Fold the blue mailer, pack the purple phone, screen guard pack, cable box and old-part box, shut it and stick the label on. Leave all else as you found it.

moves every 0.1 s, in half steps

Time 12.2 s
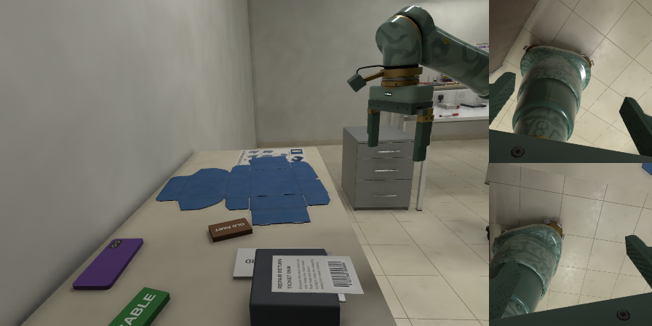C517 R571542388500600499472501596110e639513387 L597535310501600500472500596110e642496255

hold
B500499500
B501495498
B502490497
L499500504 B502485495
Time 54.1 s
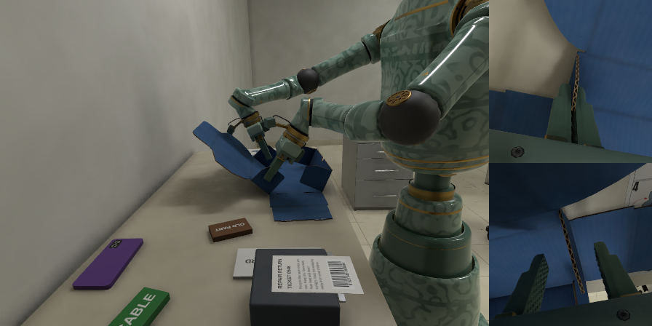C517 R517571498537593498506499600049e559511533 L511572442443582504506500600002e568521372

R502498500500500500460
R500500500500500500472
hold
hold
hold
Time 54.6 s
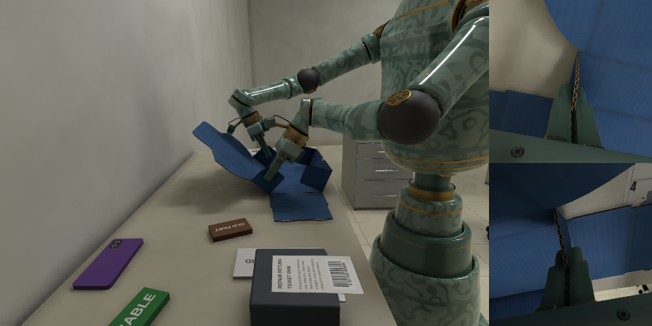C517 R517571498538593499506499600002e559511533 L511572441443582503506500600002e568521372

L508488502497506503500
L516478502493512503527
L524466501487522503500
R502500498499498504500 L531460501481530502519e489472483
R506502499500500516500 L533464499480534496500
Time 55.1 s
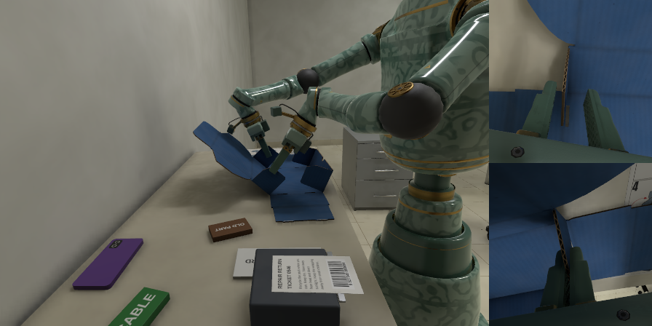C517 R517571498536593499506499600002e559511534 L516565441443582504522510597030e567518370

R512504501501500531500 L533472499480534489500
R516504502502500537500 L533482501483532486500
R516506502502500537500 L533486501483530484500
R515506499502500535500 L533490499484530482500
R513506499502500537500 L533490499484530480497
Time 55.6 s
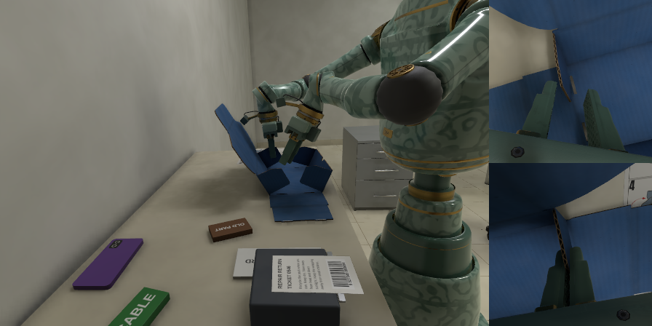C517 R521573498504600500506500600002e566517550 L525561441457590506551519584029e564511367

R513508499502500537500 L533490501484530480500
R514508501502500537500 L533490501484528480500
R512508501502500535500 L531492501486530480500
R513510499502500535500 L529494500486530480500
R511510498504500538500 L525498499487532483500
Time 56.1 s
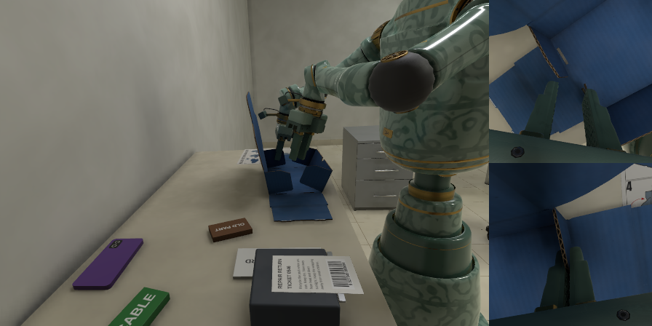C517 R524575497471596502506500600002e575523559 L533559442475597503576518563027e561506369

R510510500502500535500 L521500499489532483500
R508506500501500523500 L519502498491534484500
L515504499493534486500
L513506499493534486500
L513506499493532486500
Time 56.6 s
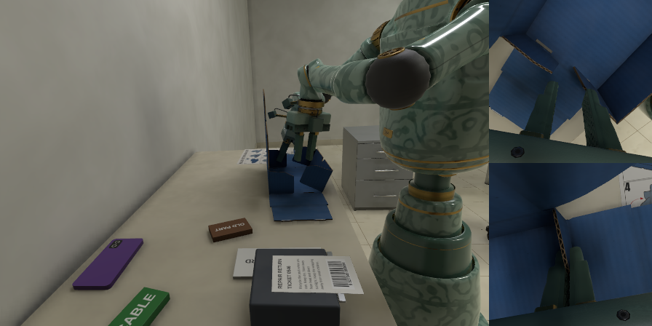C517 R525576497459591502506500600002e579526562 L537560441489599502593510534027e560505370

L508504500496520491500
hold
hold
L500516498
L499532496500498500500
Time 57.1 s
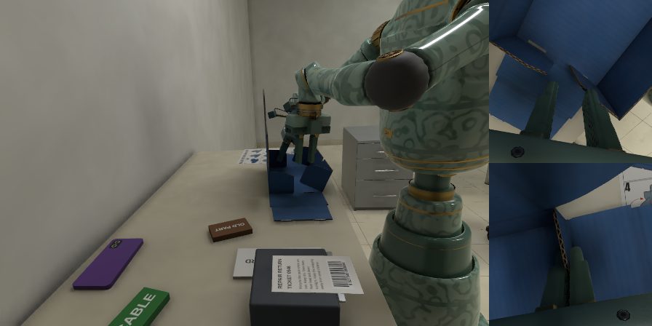C517 R525576497459591502506500600002e579526562 L538563441492600501595508529027e560506370

L488530497
L476516499
L473516500
L478518499
L482520500
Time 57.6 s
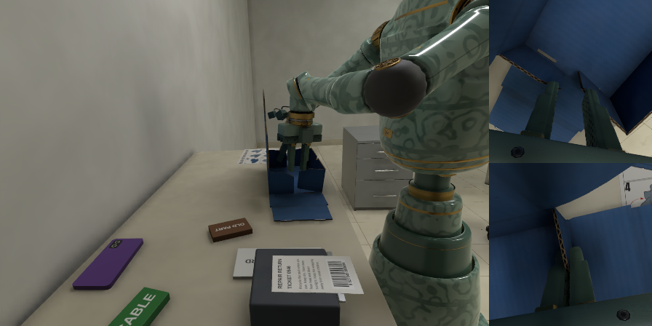C517 R525576497459591502506500600002e579526561 L532567441492600501595507530027e561509372

L485518501
L492514500
hold
hold
hold
R500498498500500502532
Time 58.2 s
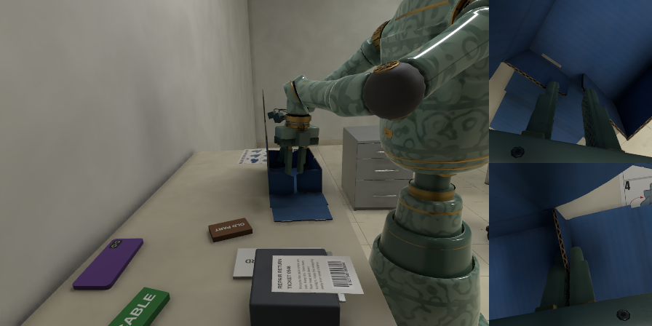C517 R525576497460591502506500600002e579526561 L530569441492600501595507530026e561510373

R510504492500500492500
R523508487500498484530
R535508490499498479500
R538504494498500481500 L502506498
R525500499
